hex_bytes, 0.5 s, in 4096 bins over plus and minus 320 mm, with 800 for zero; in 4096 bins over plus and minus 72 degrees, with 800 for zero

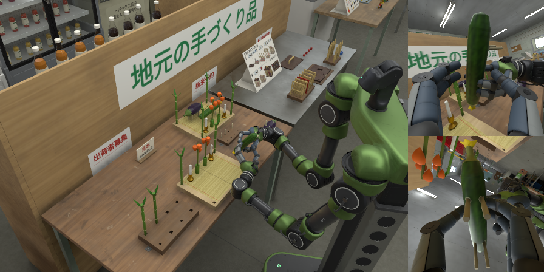R 232 1171 1350, -65 -3 -76, 64 52 -57, 31, tips 0 -24 144, 12 24 147, -12 24 147. L 244 1153 1315, -8 -40 91, 91 33 23, 55, tips 0 36 146, 12 -35 146, -12 -35 147. Base. Camera 1372, 2 64 77, 100 -3 0

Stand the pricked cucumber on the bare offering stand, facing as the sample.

804802804800800800E058008008008008008008008008008027FD837800800800B7B8007C880080082F801800832801800800800
